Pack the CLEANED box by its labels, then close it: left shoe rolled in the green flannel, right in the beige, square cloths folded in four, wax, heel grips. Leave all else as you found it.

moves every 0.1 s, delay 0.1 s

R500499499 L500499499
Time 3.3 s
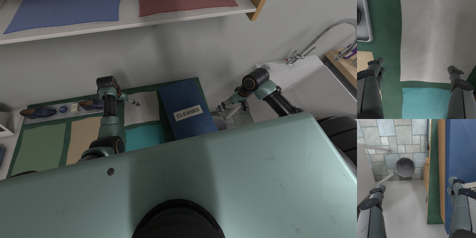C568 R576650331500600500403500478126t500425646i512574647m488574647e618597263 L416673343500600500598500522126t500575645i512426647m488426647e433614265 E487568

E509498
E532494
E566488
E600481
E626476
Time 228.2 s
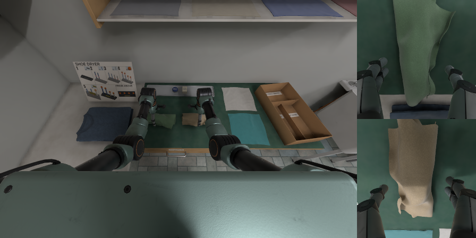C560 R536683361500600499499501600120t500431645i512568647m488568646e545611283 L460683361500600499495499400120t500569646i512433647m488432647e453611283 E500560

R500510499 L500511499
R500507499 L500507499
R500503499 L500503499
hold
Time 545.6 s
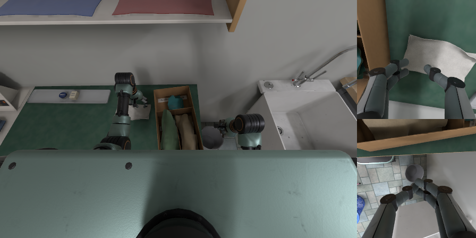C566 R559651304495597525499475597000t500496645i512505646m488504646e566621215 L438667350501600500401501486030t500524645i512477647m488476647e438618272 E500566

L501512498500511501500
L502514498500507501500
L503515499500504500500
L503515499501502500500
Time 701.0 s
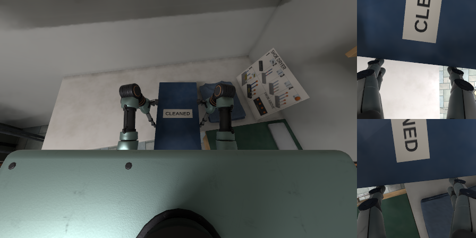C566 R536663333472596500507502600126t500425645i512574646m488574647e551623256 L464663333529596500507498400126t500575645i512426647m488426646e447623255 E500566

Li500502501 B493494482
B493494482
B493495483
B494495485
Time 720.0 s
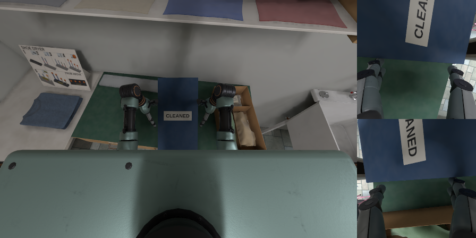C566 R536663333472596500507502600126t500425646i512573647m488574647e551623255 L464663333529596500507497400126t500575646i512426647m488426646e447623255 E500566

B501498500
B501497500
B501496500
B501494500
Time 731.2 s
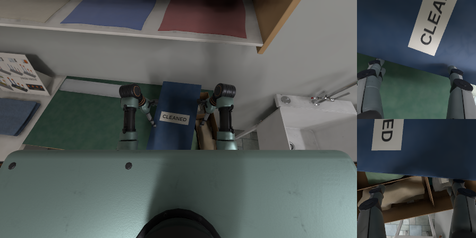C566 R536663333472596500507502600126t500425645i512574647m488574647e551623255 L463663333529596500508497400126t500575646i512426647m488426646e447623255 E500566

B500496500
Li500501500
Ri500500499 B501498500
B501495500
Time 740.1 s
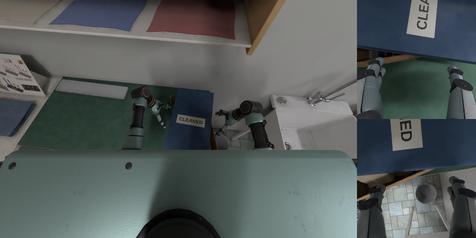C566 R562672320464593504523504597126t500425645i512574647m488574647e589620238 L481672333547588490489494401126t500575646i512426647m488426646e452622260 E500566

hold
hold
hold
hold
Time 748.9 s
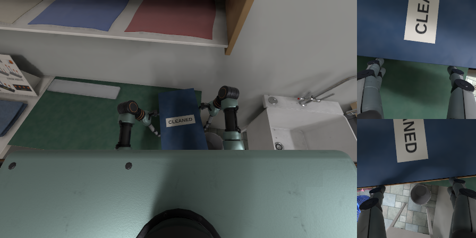C566 R540668329467594490494508599126t500425645i512574646m488574647e560623256 L468672319545589501519491402126t500575645i512426646m488426646e442625239 E500566

R500499494 L508498496
R500499495 L507498496i500504502
R499500495 L507499496
R499500496 L507499497
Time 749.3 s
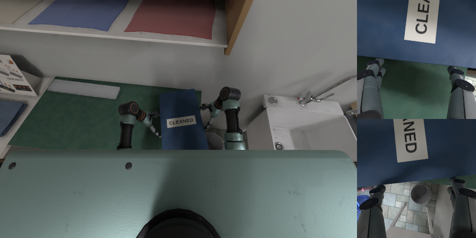C566 R541668328466594490494508599126t500425646i512574647m488574647e561624255 L470672318545589501519491402126t500575645i512426646m488426646e443625238 E500566

R500500495 L508499497
R500500495 L508498497
R499501496500502502500
R497503497t500502500 L505498498499498500500
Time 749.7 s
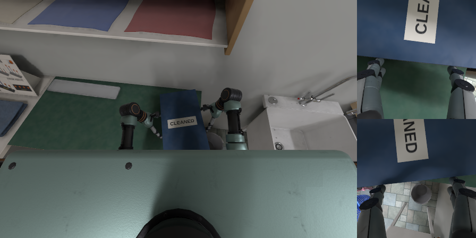C566 R543668326466594490494508599126t500425646i512574647m488574647e562624253 L471672317545589501519491402126t500575646i512426647m488426646e445625237 E500566

R497504497499502503500 L505498499499498501500
R497504497 Lt500499501
R497504498500502503500i500497501 L505499500500498501500
R496505498
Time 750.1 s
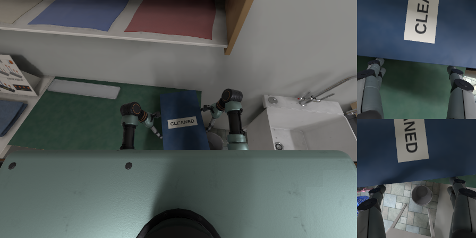C566 R543670326464593490494509599126t500426645i512575646m488574647e564624253 L471672317543590500519491402126t500574646i512426647m488426646e447625237 E500566

R496504498500502503500 L504499499500498501500
R496504498 L504499499
R496504498499502502500i500496501 L504500500500498501500t500500501
R496505498499502502500t500501501 L504501500t500501500
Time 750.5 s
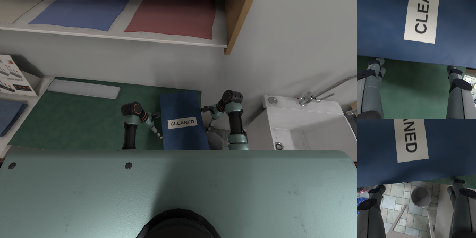C566 R543672326462592490493508599126t500425645i512575646m488574647e565624253 L471672317541591500519491402126t500574646i512426647m488426646e448625237 E500566

R496504498500502502500 L504502499
R496504497 L504503499t500500499
R495504497t500502501i500497502 L504503499t500500499
R495505497 L503503499t500500499
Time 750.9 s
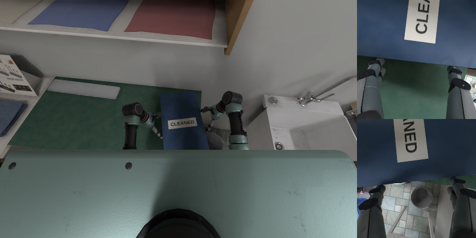C566 R543674326461591490493508599126t500425645i512574646m488574647e566624252 L471674317540592500519492402126t500575646i512427647m488426646e449624237 E500566

R495505498500502501500 L503504499500499499500t500500499
R496505498t500501501 L504504499
R496504498501502501500 L504504499501498499500i500503501
R496503498 L504503499502498499500i500503501
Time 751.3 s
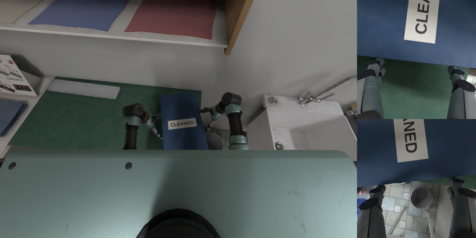C566 R543676326461591490493508599126t500425646i512574647m488574647e566624252 L471676317540592501519492402126t500575645i512426647m488426646e449625237 E500566

R496502497501502501500
L504500499500499499500t500499501
Rt500501500 Li500502501
hold
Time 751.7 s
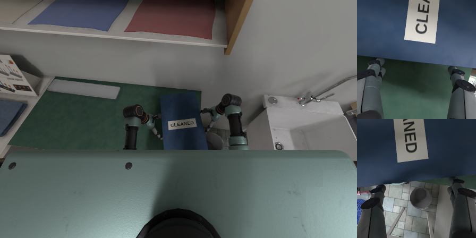C566 R543677326460591492494506600126t500425646i512574647m488574647e566624251 L471677317540592502519494402126t500575645i512427647m488426646e449624236 E500566

hold
R496500498i500497501 L504500499
R496502498501502501500t500501500 L504501499501499499500i500502500
R496503498 L504502499
R496503498501502501500i500497500 L504502499502498499500
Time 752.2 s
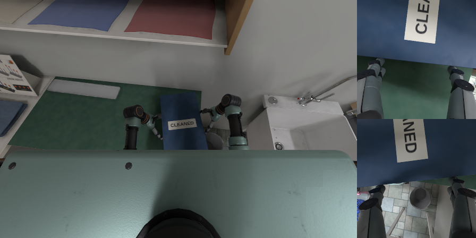C566 R543677326460591493494505600126t500425645i512574647m488574647e566624251 L471677317540592503519495402126t500575645i512426647m488426646e449624236 E500566

R496503498 L504503500
R496503498501502501500 L504503500i500501501
R495503498t500502501i500498501 L503502500501499499500
R495503499501502501500 L503502500
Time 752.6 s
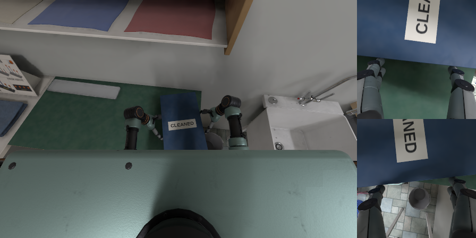C566 R543679326460591494494504600126t500424645i512573646m488574647e566624250 L471679317540592504519496402126t500576645i512427647m488426646e449624235 E500566

hold
L504502500t500498501
Rt500503502i500499501 Li500500501
Rt500504502 Li500500501
Li500500499
R494501498 L502501500i500500499
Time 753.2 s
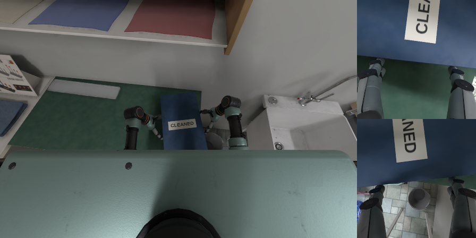C565 R543679327460591495494503600126t500424645i512573647m488574647e566624251 L471679317540592504519496402126t500576645i512426648m488426646e449624235 E500566

R493500499i500499500 L501500501501499499500t500497501
R491500499t500504501 L499499502
R490500499500503500500 L498499503501500500500
R489499499t500505502i500499500 L497499504t500496502i500499500
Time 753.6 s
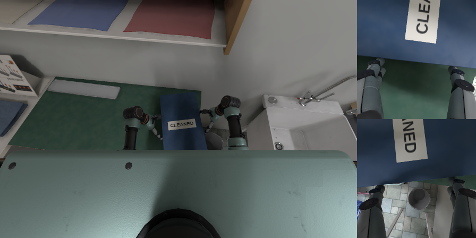C565 R542679327460591495494503600126t500424645i512573647m488574647e565624250 L470679318540592504519496402126t500576645i512427647m488426646e447625236 E500566

R489499499500503501500i500500501 L497500504
R490500500 L498500504501500499500
R491500500500503501500i500499501 L498500504
R490500500i500499500 L498499504501500499500
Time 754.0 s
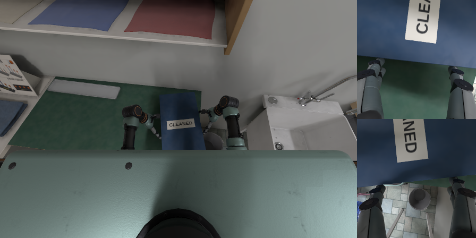C565 R540679327460592495495504600126t500425645i512574647m488574647e564624250 L468679319540592503517496402126t500576645i512427647m488426646e446625237 E500566

R489500500500503501500 L497499504t500496501i500499499
R489500500501504501500 L497500504501500499500i500498499
R490500500 L498500504501500499500
R491500499500503501500i500499500 L498499504t500495502
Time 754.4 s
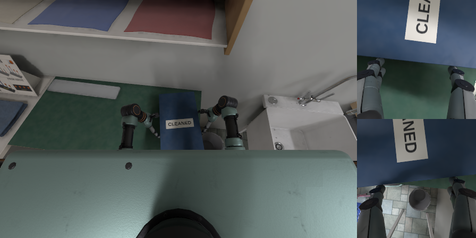C566 R539679327460592496497503600126t500424645i512574647m488574647e562624250 L467679320540591503516496401126t500576645i512426647m488426646e444625239 E500566

R490500499500503501500 L498499504500500500500
R490500500 L498499504
R490500500501503501500 L498499505501500499500
R490499500501503501500 L498499504i500499500
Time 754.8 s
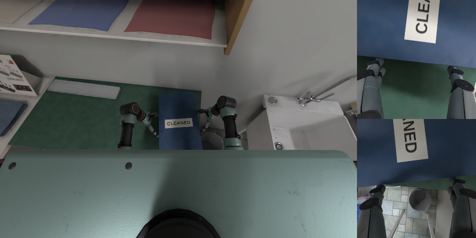C565 R537679327460592496498504600126t500425646i512574646m488574647e561624250 L465679321540592502514496401126t500575646i512426646m488426646e442625241 E500566

R490500500500503501500 L498499504501500499500
R490500500500503501500 L498500504
R490499500 L498500505t500497501
R490499500501503501500 L498499504501500499500
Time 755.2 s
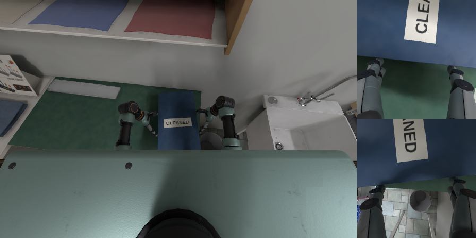C565 R535679327460592496500504600126t500425646i512574646m488574647e559624250 L463679323540592502513496401126t500575646i512425647m488426646e440625242 E500566

R490500500501504501500t500503501 L498499504
R490500500 L498499504
R490499500i500499501 L498499504501500499500i500500499
R491499500500503501500 L499499504i500501500
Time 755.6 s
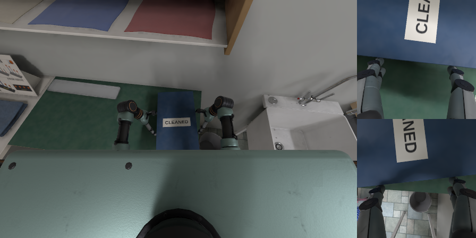C566 R534679328460592497502504600126t500424645i512574646m488574647e557624250 L461679324540591501511496401126t500575645i512425647m488426646e438625244 E500566

R491499500 L499499504
hold
L502499501
R495499499i500498501 Lt500496502
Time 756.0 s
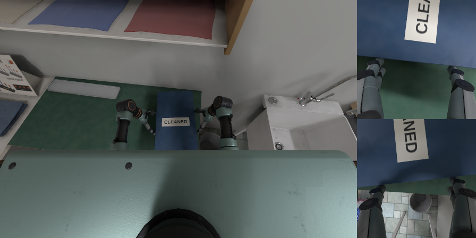C566 R532679328460592498502504600126t500425646i512575647m488574647e556624249 L460679325540591501510497401126t500575645i512426646m488426646e436625245 E500566

hold
Rt500502501
R498499499 L500499500
R502499499i500497501 L497499500
R508498499 L491498500500499500500
R513497499i500499500 L486497499t500499500
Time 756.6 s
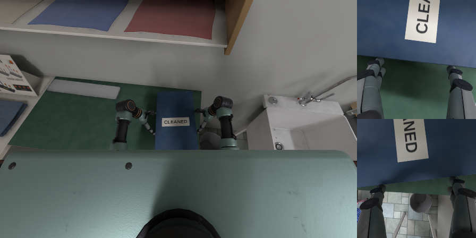C566 R533679327459591498503504600126t500426646i512574647m488574647e557624249 L460679325541591501511497401126t500573647i512426646m488426646e436625245 E500566

R516495498t500499499i500501499 L483494498t500503499
R517493498t500498499 L483492496
R517490497 L483489496t500503499
R517488496i500501500 L484488496
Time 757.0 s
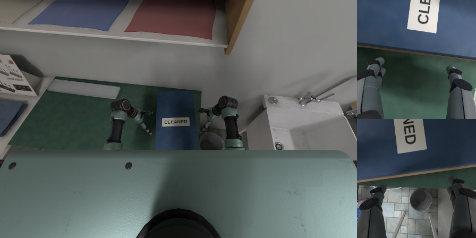C566 R539677327459591498504504600126t500426646i512573647m488574647e563624249 L453677325541591501511496401126t500574646i512426646m488426646e429624244 E500566

R516487496 L484488495
R516487497 L484488495
R516487497 L484487495
R516488496 L485487496
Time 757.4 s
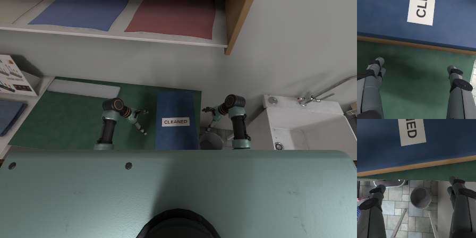C566 R545672326459591499504503600126t500425646i512574647m488574647e570624248 L447672323541591501511496401126t500575646i512426646m488426646e421622243 E500566

R516488496 L484487496
R515488497 L484488496
R516487497 L484487496
R516487497 L485488496
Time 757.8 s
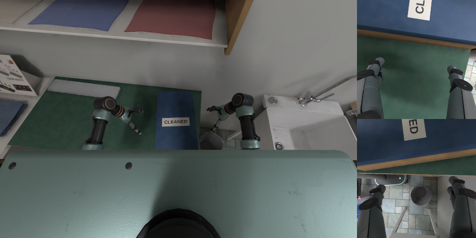C566 R552668325459591499504504600126t500425646i512574647m488574647e578623247 L440667322541591501511496401126t500575646i512426646m488426646e412619242 E500566

R516487496 L485487495
R515488496 L485488495
R515488497 L485488496
R514489497 L486489496
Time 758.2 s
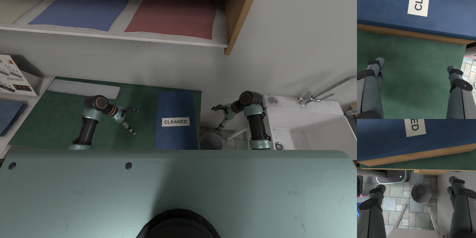C566 R558663324459591498504504600126t500425646i512574647m488574647e587620246 L434663320541591501511496401126t500575646i512426646m488426646e403615240 E500566

R511491497 L489491497
R507494498 L493494497
L497496498
R502499499
